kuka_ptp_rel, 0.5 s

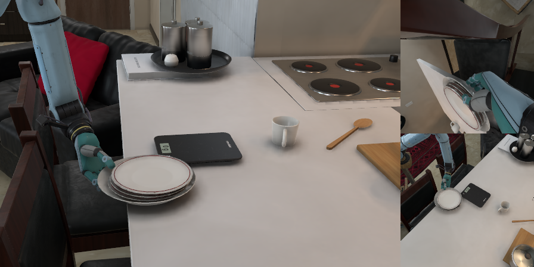R joints 14 46 -2 125 -85 65 -33, 568 -403 42, -5 -98 18, -38 -15 -91, 33, tips 17 49 121, 21 97 126, 4 97 125, -12 92 122, -28 69 110. Torso joints 645. Camera -237 -1183 628, 76 50 -41, 56 -83 3

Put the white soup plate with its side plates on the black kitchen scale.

GRIP(8.8)
SET_thumb({thumb_x 2.9, thumb_y 11.9, thumb_z -7.2})
SET_index({index_x 0.0, index_y -11.1, index_z 0.1})
SET_middle({middle_x 0.0, middle_y -17.5, middle_z 0.2})
SET_ring({ring_x -0.1, ring_y -18.1, ring_z -0.8})
SET_little({little_x -0.1, little_y -7.1, little_z 0.0})
